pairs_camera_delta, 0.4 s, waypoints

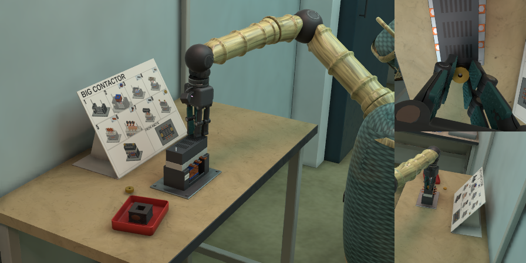R 2 -7 1973, -2 92 40, -63 -32 71, 21. Camera 937, 1 -92 -40

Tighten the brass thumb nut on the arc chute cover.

position x=+0 y=+0 z=+0 rotation rx=-0.9 ry=+46.7 rz=+20.3 grip=-11
